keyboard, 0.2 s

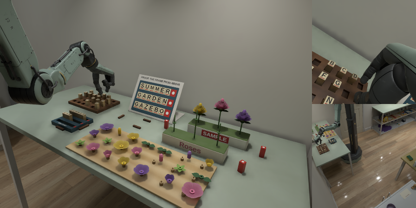R -270 357 1053, 2 100 4, 61 -4 79, 9, tips 19 36 148, 21 77 150, 8 52 89, -13 48 79. Camera 445, 1 38 93, 100 -3 0

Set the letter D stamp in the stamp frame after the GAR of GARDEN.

> d12 f7 w22 k1 q1 x1
